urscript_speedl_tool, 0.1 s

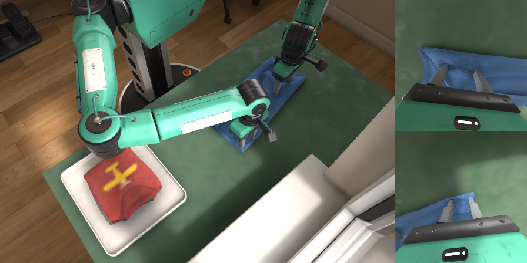R 128 825 440, 4 100 -4, -76 0 -65, 36. L 267 818 650, 0 100 0, -69 0 -73, 66. Base. Camera 846, -3 87 50, 100 3 0

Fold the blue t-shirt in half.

speedl(in_tool([0.000, 0.000, 0.000, 0.00, 0.00, 0.00]), a=5) # right
rq_move(171) # right
speedl(in_tool([0.033, 0.000, 0.002, 0.00, 0.00, 0.00]), a=5) # left
rq_move(103) # left
set_base([0.000, 0.000, 0.00])
